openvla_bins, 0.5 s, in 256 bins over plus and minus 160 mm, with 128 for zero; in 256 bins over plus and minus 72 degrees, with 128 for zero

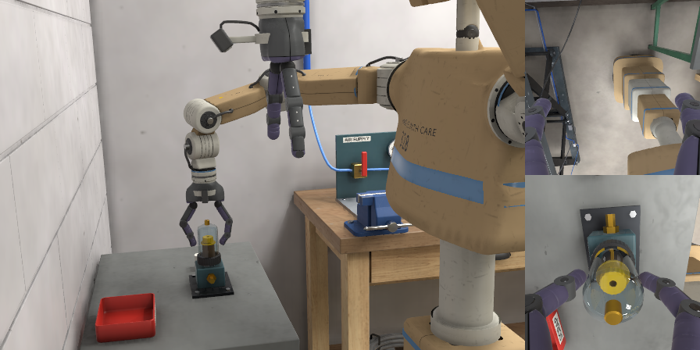R -134 158 1555, 4 98 21, 100 -5 6, 55, tips 0 -36 146, 0 35 147. L 28 -48 810, 4 98 21, -18 -20 96, 126, tips 0 75 146, 0 -74 147. Base. Camera 1457, -4 -98 -21

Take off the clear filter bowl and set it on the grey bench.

128 128 128 132 228 149 111 128 128 128 128 128 128 128 128 128 128 128 128 255 128 128 128 128 128 128 128 128 128
